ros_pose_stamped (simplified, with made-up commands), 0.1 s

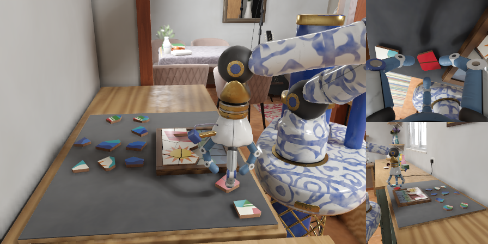R 359 -138 39, 0 -1 -100, -96 -29 1, 54, tips 0 -35 136, 30 18 136, -31 18 136. Base. Camera 941 0 407, -85 -37 -37, -39 92 0
pose: {position: {x: 0.3594, y: -0.1381, z: 0.0390}, orientation: {x: 0.804, y: -0.595, z: 0.002, w: 0.005}}
gripper: {position: 0.0545}
thumb: {thumb_x: 0.0000, thumb_y: -0.0353, thumb_z: 0.1363}
index: {index_x: 0.0302, index_y: 0.0176, index_z: 0.1360}
middle: {middle_x: -0.0306, middle_y: 0.0178, middle_z: 0.1360}
base: {forward: 0.0000, left: 0.0000, turn_left: 0.000}

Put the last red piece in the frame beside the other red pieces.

pose: {position: {x: 0.3594, y: -0.1380, z: 0.0344}, orientation: {x: 0.804, y: -0.595, z: 0.002, w: 0.005}}
gripper: {position: 0.0544}
thumb: {thumb_x: 0.0000, thumb_y: -0.0359, thumb_z: 0.1359}
index: {index_x: 0.0302, index_y: 0.0175, index_z: 0.1364}
middle: {middle_x: -0.0303, middle_y: 0.0176, middle_z: 0.1359}
